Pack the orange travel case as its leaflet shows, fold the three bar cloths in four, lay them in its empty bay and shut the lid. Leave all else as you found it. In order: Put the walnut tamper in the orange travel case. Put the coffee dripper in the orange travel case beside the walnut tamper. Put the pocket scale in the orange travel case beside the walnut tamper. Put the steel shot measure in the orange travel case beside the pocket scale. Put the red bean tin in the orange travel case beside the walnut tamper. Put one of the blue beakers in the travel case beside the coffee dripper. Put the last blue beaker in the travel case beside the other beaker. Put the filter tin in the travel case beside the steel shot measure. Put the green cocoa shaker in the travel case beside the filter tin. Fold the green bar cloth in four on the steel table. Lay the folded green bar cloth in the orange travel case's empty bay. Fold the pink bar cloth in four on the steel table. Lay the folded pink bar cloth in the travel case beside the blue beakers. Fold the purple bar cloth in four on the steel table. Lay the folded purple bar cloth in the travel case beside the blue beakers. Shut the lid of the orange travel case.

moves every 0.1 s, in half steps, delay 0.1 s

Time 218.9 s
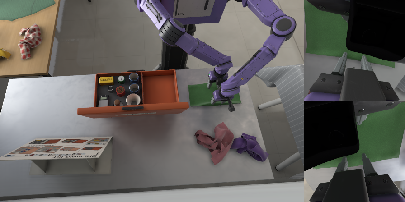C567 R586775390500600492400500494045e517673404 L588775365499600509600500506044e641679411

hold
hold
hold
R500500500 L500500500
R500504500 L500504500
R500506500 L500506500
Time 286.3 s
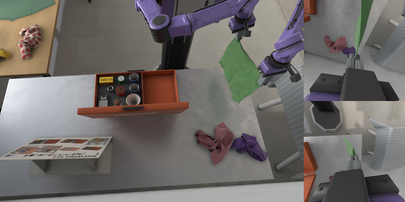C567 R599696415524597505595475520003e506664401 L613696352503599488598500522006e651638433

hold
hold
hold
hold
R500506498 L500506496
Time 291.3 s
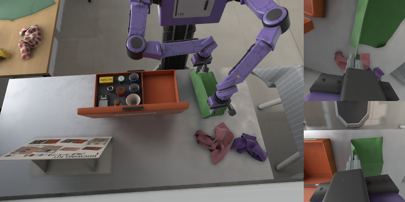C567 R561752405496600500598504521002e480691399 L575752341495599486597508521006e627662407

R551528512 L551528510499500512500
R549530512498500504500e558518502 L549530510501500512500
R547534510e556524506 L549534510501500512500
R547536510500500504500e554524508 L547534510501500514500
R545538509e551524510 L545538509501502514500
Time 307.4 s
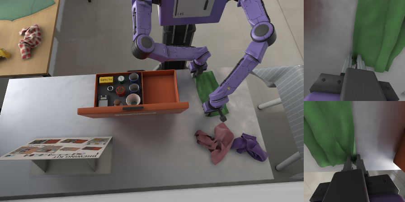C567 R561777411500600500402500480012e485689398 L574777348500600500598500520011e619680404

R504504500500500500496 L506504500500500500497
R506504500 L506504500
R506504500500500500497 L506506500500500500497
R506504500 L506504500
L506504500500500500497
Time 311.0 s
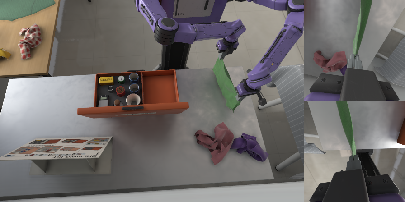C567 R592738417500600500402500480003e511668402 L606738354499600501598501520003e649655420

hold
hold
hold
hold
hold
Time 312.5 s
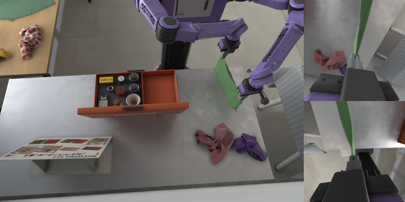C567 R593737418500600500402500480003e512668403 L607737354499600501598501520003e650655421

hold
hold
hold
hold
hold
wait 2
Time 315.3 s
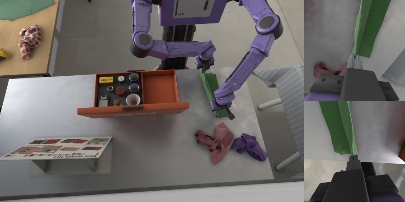C567 R569765410515599503403515481003e480687398 L582764346516599503597484520003e616672404

R456544495503500488500e439532515 L456546493503500488500
R460540493503500490500e443528516 L460542495503500488500
R466534495503500490500 L464536495501500490500
R474528496 L474528496501500492500
R480522496500500494500 L482520499
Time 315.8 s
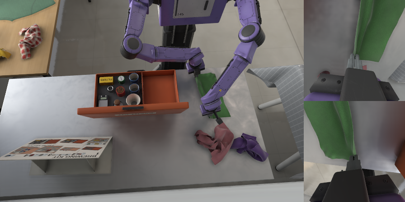C567 R560773408522597505404523481003e468693401 L573773345523597504595477519003e603682404

L490512499
hold
hold
hold
hold
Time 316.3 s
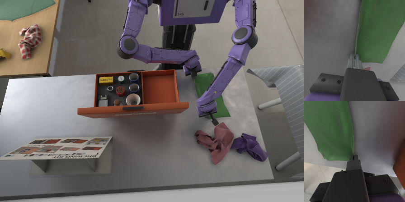C567 R559775408524597505405524481003e467694402 L571775345524597505595475519003e600684404

hold
R498500500500500500515 L498500500500500500515
R496500500500500502522 L496500498500500502522
R492500499500500504500 L494500498500500504500
R490500497497500508503 L490500497498500506503
R486498497497500512500 L486498497497500510500
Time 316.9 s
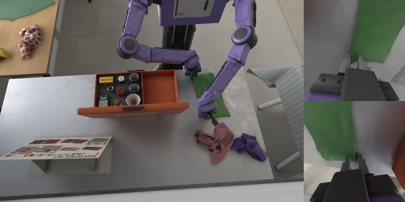C567 R558775408522597505404523481028e467693401 L571775344523597504595477519028e600685404

R482494497497500516504 L482494497497500514504
R480484496497500518500 L480484496497500518500
R480474496496500520500e519474491 L480474496496500522500
R484468495496496520500 L486464499496496522500
R488464493497492518504 L494462504496492520504
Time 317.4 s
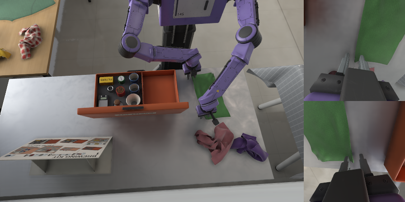C567 R554772407510599502403510480032e470688400 L567772343511599502597489520032e605680404

R495464490497484516500 L505462510497484516500
R499466486495478512500 L515466517497478514500
R502474480495470508500 L522472522499470510500e556460504
R504482476496462504504 L530482528500462506504e554466506
R504488472496458502500 L534488531502458504500
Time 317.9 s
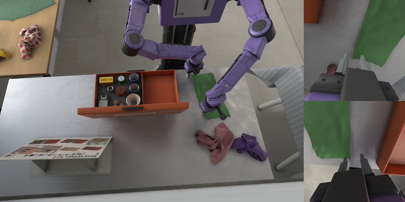C567 R554766404502600500407502464040e473683399 L570765347502600500593498536040e616672404

R504492472496454500500 L538494533502456502500
R504494472496454500500e496510502 L540494533502454502500
R506494472496454500504 L539494535502454502504
R506494472498454500500 L539494535502454502500
R506496472498454500500 L537494535502454502500
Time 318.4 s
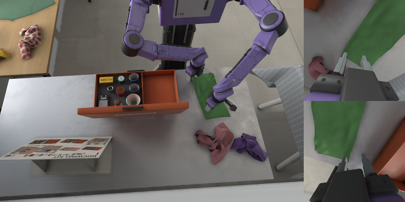C567 R555764398503600498423501436044e473684399 L577764354500600501577500564044e625664406

R506498470498454500500 L538496533502454502500
R508500469496454498500e504512500 L535500535502454502500
R511504467496454498500e502522502 L533502537502454502500
R515508467498454498500 L529506538502454500500
R517512465498452498500 L525508538500452500500
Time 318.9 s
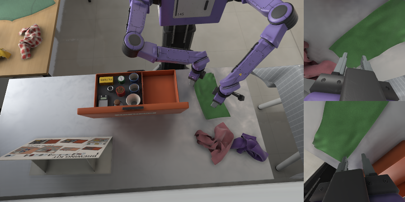C567 R557765392504600498448500415044e474687399 L585764361498600501552500586044e631658410

R519514463500452498500 L521514540500454500500
R519516463498452498500 L519516540500454500500e505480508
R519518461498454498500 L517518541500454500500
R519518461498454498500e522528502 L517518541502454500500
R519518463500454498500e520530504 L517518541500454500500
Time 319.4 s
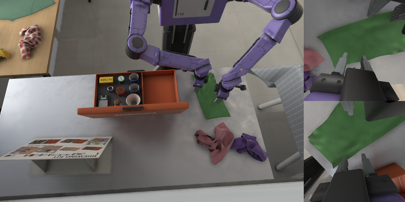C567 R561768384506600499479501402044e478691399 L588767369498600500521501598044e631653412

R517518463500454498500 L517518541502454500500
R519516463500454498500 L517518541500454500500
R517514467498458498500 L515518537500458500500
R516512471498464498500 L514514533500464498500
R512510477498472498500 L510512527502472498500
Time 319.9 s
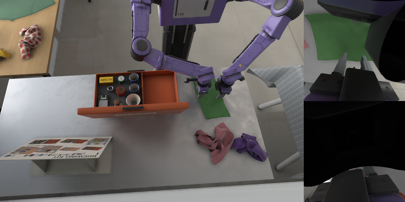C567 R564771377507600502510501401044e483695399 L592771377498600499490501599044e628648413

R507508483498480498500 L508508521502480500500
R505504490500488498500 L503504510500488500500
hold
R502500498500498500500
R500500500
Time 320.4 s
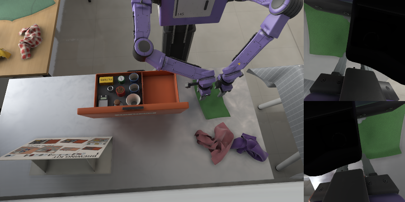C567 R566772375508600502520501402044e484696400 L593772380499600499480501598044e626647413

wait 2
R498508500 L504508500500500502500
R498516502500500502500e504516504 L506516498
R498524502500500504500e508518505 L510524499500500504500
R500524502 L510524497
R500518502 L508518499
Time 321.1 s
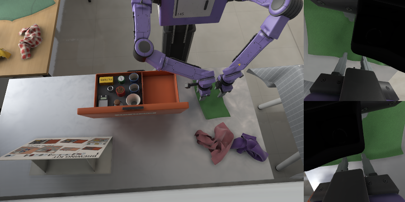C567 R565775375506600502519501402044e485698400 L594774380497600499480501598044e628649412

hold
hold
hold
hold
hold
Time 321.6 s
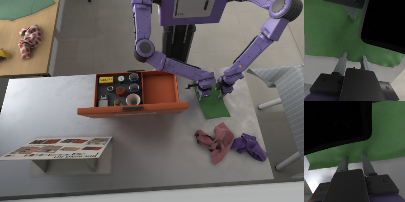C567 R565777375506600502519501402044e486699400 L594776380497600499480501598044e628650412

R500502500 L500502500
R500504500 L500504500
R500506500 L498506500
R500508500 L498508500
R502508500 L500508500
R502510500 L500508500
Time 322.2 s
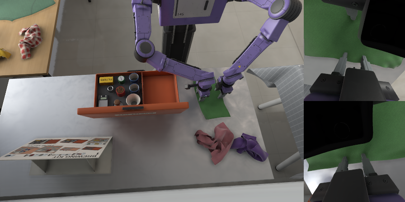C567 R565777375506600502519500402043e486699400 L594777379497600499480501598044e627651411

R500510502500500500495 L500510502500500500495
R500508502
R500508504502500500493 L500508504500500500493
R498508504
R498508504502500500493 L500508504500500502494
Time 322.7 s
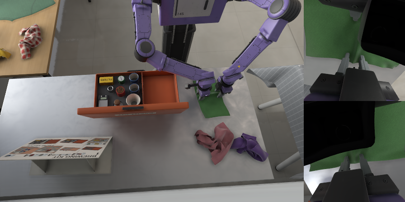C567 R566777376506600501520500402032e486699400 L594777380497600499481501598032e627651411

R498508506 L500508506
R500508506500500500493 L500508506500500502493
R500508506 L500508506
R498508506502500500494 L500508504500500500494
R498508506502500500500 L500508506
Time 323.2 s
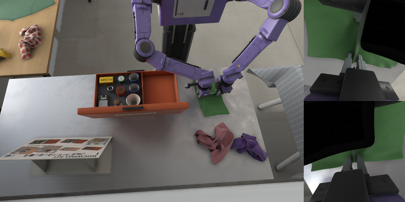C567 R565777377506600501520500402014e486699400 L594777381496600498481501598014e627651411

R498508504502500500495 L502506506500500500495
R498508504 L502508506
R498508504500500500497 L502508506502500500496
R498508506 L502506506
R498510506500500500497 L500508506502500500497
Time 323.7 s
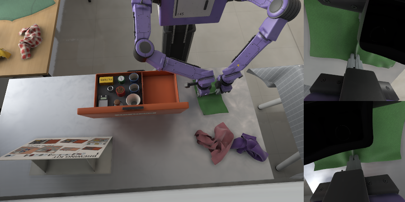C567 R565777377506600501520500402003e485699400 L594777382497600498481501598004e626650411

hold
hold
hold
hold
R498502500 L502500502
R498492500502502502500 L502490502
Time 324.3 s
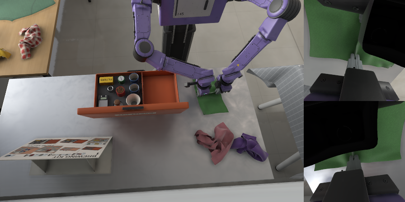C567 R565777378506600501520500402002e485699400 L593777382497600499481501598003e626650411

R498478500 L502476502500502502500
R498462500502504502500 L502460500
R498446500500504500500 L500446502500504502500
R498436500500504500500e488468493 L500436502500504502500
R498428500500504500500e488464493 L500430500500504502500
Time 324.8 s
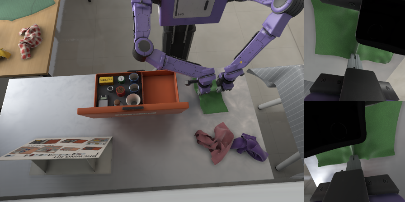C567 R565770378506600501517500402002e484694399 L594769382495600498482501598003e630645415

R496428500502504500500e486468495 L498428498502504502500
R496426498500504500500 L496428498502504502500
R494428498500504500500 L494428498502504502500
R492426497500504500500 L494428498500504502500
R490426497e486462497 L492426497
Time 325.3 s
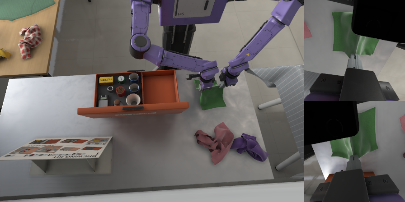C567 R564755377506600501514500401002e481686398 L593755382493600499485500599003e636637422

R488428497502502498500 L490428495
R488430495 L488428495500502500500
R488436495500502498500 L488436495
R490444495 L490444495500502500500
R492458497500502500500 L494456498500502502500
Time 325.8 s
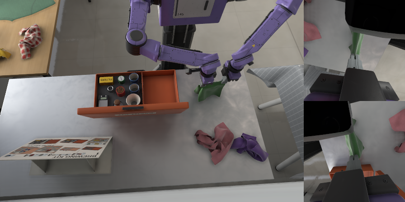C567 R562741377507600501513500401002e477678398 L591741381493600499486500599003e638631428

R494468500e492486501 L496468498
R498482500 L498482498e512500507
R498490500
hold
hold
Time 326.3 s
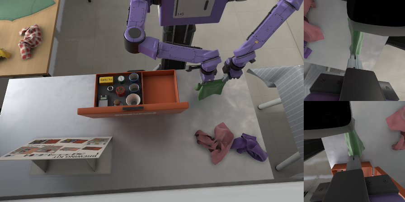C567 R561737376507600502513501401002e477676398 L590737380492600499487500599003e640631430

R500500500
hold
hold
hold
hold
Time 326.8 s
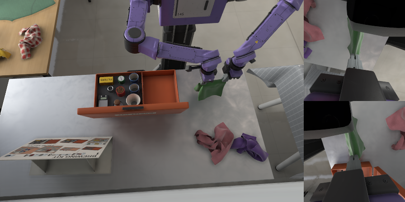C567 R561737376507600502513501401002e477676398 L590737380492600499487500599003e640631430

hold
hold
hold
hold
hold
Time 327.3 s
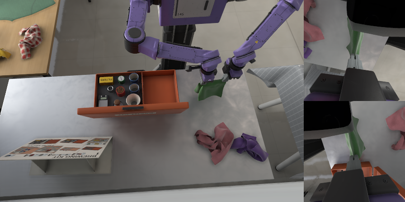C567 R561737376507600502513501401002e477676398 L590737380492600499487500599003e640631430

hold
hold
hold
hold
hold
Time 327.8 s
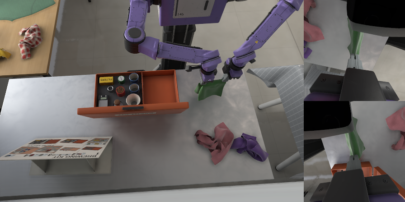C567 R561737376507600502513501401002e477676398 L590737380492600499487500599003e640631430

hold
hold
hold
hold
hold
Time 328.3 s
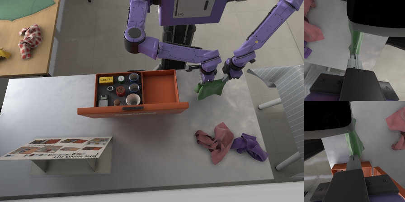C567 R561737376507600502513501401002e477676398 L590737380492600499487500599003e640631430

hold
hold
hold
hold
hold
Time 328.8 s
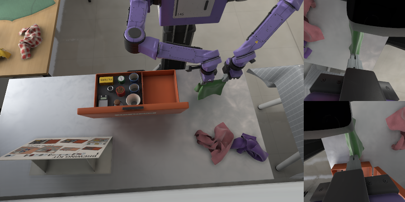C567 R561737376507600502513501401002e477676398 L590737380492600499487500599003e640631430

hold
hold
hold
hold
hold
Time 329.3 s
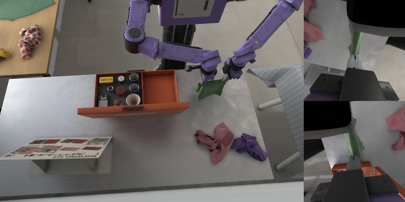C567 R561737376507600502513501401002e477676398 L590737380492600499487500599003e640631430

hold
hold
hold
hold
hold
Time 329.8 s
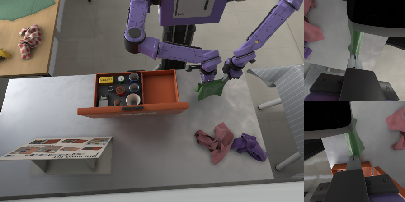C567 R561737376507600502513501401002e477676398 L590737380492600499487500599003e640631430

hold
hold
hold
hold
R490496499 L492494499
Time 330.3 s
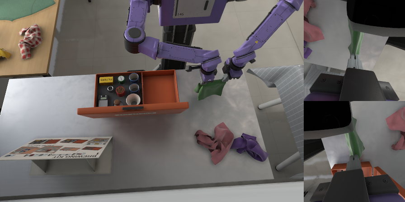C567 R561737376507600502513501401002e477676398 L590737380492600499487500599003e640631430

R480490496 L482488497
R466482495500502500500 L466480493500502500500
R454474493 L455476491
R438470491500502500500e443490514 L439472487500504498500
R427468488500504500500 L427470484
